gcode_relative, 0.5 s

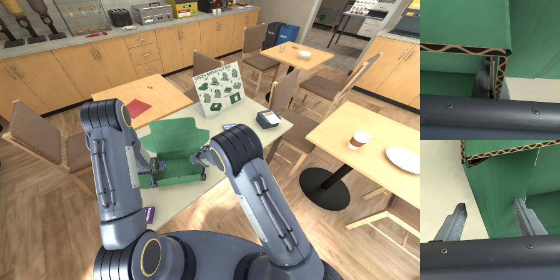R 524 135 64, 47 23 -85, -29 95 10, 64. L 480 366 18, 52 16 -84, -29 96 0, 2. Base. Camera 49 12 781, 66 10 -75, 15 -99 0

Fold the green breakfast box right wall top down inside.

T1 G91 G1 X12.7 Y9.5 Z-32.6 A-3.9 B-1.4 C0.0 S64.3
T2 G91 G1 X0.0 Y0.1 Z0.0 A0.0 B0.0 C0.0 S0.0
